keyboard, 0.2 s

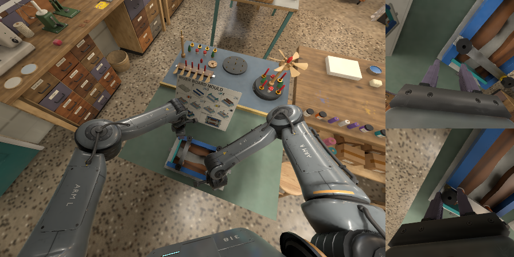R 102 784 18, 0 100 0, -43 0 91, 35. L -70 754 285, 1 100 0, 10 0 -99, 46. Base. Head -12 67. Camera 1706, 0 92 39, 100 0 0

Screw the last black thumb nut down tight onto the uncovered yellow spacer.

R> a1 e24 x34 L> a40 r1 w16
